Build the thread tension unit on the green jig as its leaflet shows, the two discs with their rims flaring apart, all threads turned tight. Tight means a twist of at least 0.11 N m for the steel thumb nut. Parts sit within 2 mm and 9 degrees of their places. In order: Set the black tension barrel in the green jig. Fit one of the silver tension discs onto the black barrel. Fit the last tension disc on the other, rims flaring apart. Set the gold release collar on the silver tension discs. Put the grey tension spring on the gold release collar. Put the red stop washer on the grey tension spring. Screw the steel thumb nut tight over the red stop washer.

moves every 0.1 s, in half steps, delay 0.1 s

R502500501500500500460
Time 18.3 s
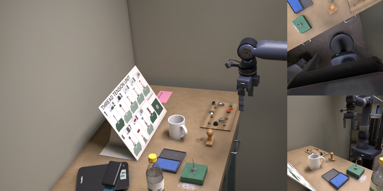C529 R584705586500600501550500587110e662641556

R497506510500498500460
R493516526498496499460
R488530545498494499460
R481542562500490500460
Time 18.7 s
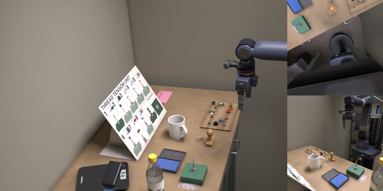C529 R583707590500600500548500588088e660641557

R479550572500488500460
R478554578500490500461
R476556582502490501500
R476554582502488501500
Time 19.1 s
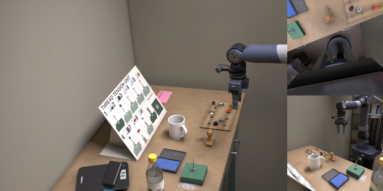C529 R578719606500600499541500591052e649642563

R477554580502488501500
R477556580501488503500
R477556580501488503500
R478556578502490501500
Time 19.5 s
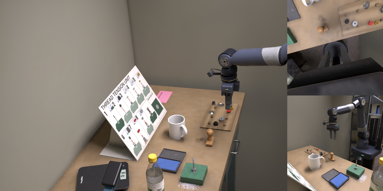C529 R572731624500600499532501595035e637646574

R479560577500490500500
R479564572500488500500
R481572567502488501500
R483576559502490501500
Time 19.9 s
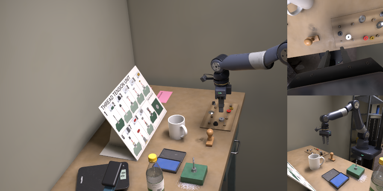C529 R567745640500600499524501597035e626654587

R486574545502490501500
R493564528502492501500
R498546513502496501500
R500530504
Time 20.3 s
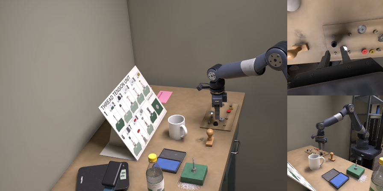C529 R565760649500600499517500598035e619662597

R500516500
hold
R503500499
hold
hold
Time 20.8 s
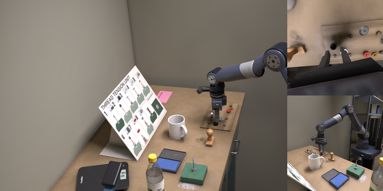C529 R565763649500600500517500599035e617664598

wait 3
R503496499
hold
hold
R501500498
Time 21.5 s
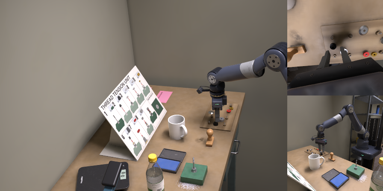C529 R565763649500600500517500599035e617664598

R497502496
R494504495
R491504495
R493506496
R496510498
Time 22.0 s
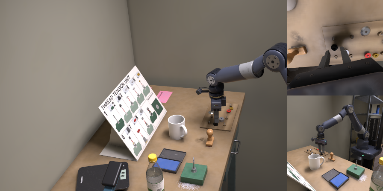C529 R563764649500600500517500599035e616664598

R501514498
R503516499
R503514499
R503510499
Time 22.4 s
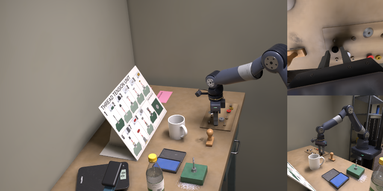C529 R563767648500600500517500599035e615666599

R500506500
hold
hold
R503498499500500500480
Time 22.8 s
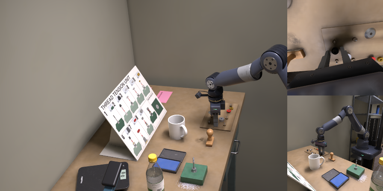C529 R563769649500600500517500599035e615666599

hold
R503500499
hold
hold
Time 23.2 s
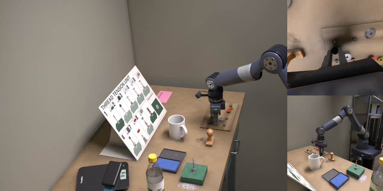C529 R563769649500600500517500599022e615666599

hold
R501500498500500500492
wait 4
R503480499
R503458499
R502432501
R499414497
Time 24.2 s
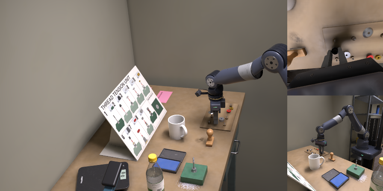C529 R563765648500600500517500599021e616665598

R495406484
R486408466
R473430439
R463458415
